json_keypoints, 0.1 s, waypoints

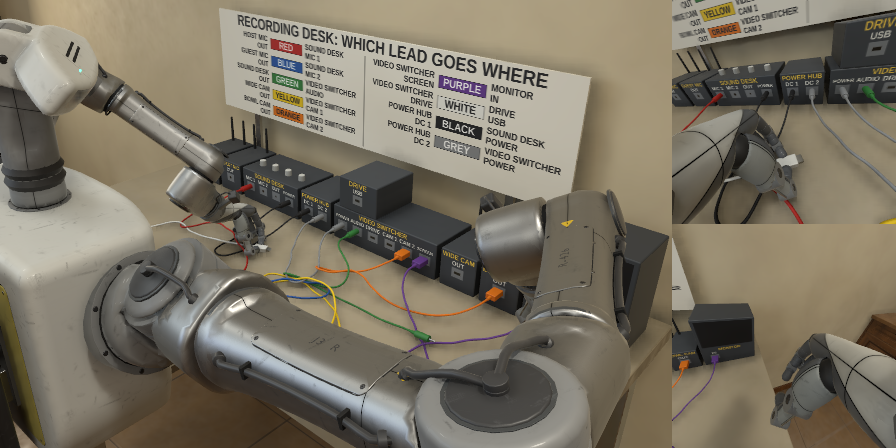R 499 -444 1092, 27 33 -91, 77 -64 0, 10, tips 17 32 122, 18 69 124, 7 47 80, -11 43 71. L 628 298 862, 19 -37 -91, -89 -46 0, 3, tips 17 -36 121, 19 -63 123, 7 -47 73, -11 -44 65. Base. Camera -237 -737 1609, 65 60 -45, 68 -73 0
{"right": {"points": [466.9, -483.0, 1200.5, 487.9, -434.1, 1091.9, 510.9, -453.4, 1091.8], "thumb": [16.6, 32.1, 122.2], "index": [18.5, 69.0, 123.8], "middle": [7.2, 47.4, 79.7], "ring": [-10.7, 43.4, 71.2]}, "left": {"points": [605.4, 343.4, 971.3, 618.4, 293.2, 862.5, 638.6, 303.7, 862.5], "thumb": [17.4, -36.2, 121.4], "index": [19.1, -63.2, 122.8], "middle": [7.2, -46.9, 73.1], "ring": [-10.7, -43.9, 64.6]}, "base": [0.0, 0.0, 0.000]}

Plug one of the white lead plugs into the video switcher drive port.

{"right": {"points": [467.3, -482.5, 1200.5, 488.2, -433.7, 1091.8, 511.3, -453.6, 1091.6], "thumb": [17.1, 32.0, 122.2], "middle": [7.1, 47.5, 79.8], "ring": [-10.7, 43.3, 71.6]}, "left": {"points": [606.0, 343.8, 987.8, 620.2, 294.3, 878.9, 637.9, 303.5, 878.9], "thumb": [19.2, -57.1, 113.8], "index": [22.7, -44.3, 112.3], "middle": [7.2, -48.0, 68.1], "ring": [-10.7, -45.4, 60.6]}, "base": [-0.1, -1.0, 0.000]}
